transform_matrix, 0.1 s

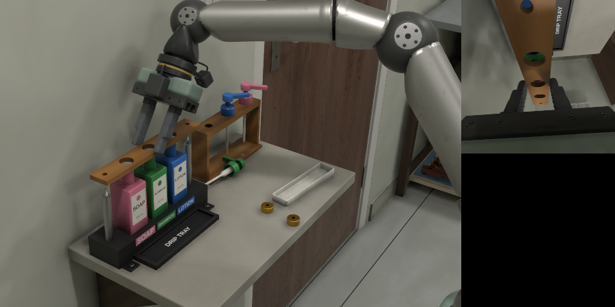R 631 174 179, -1 58 -82, -100 -1 0, 37. Camera -46 937 742, 48 -72 -50, -83 -56 2
matrix: 0.006 -1.000 -0.010 0.631 -0.817 -0.010 0.577 0.174 -0.577 0.005 -0.817 0.179; gripper: 0.037

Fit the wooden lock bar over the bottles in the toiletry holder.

matrix: 0.006 -1.000 -0.009 0.631 -0.817 -0.010 0.577 0.174 -0.577 0.004 -0.817 0.178; gripper: 0.028
